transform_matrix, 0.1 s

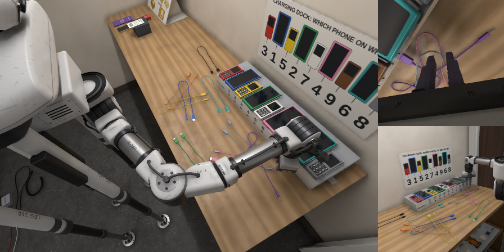R 710 -387 64, 0 0 -100, -61 -79 0, 19. Base. Camera 383 -518 737, 15 55 -82, 89 -44 -13
matrix: 0.792 -0.610 0.005 0.710 -0.610 -0.792 0.000 -0.387 0.004 -0.003 -1.000 0.064; gripper: 0.019
base: 0.000 0.000 0.000

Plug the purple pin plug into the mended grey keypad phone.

matrix: 0.510 -0.860 0.005 0.696 -0.860 -0.510 -0.001 -0.412 0.004 -0.003 -1.000 0.064
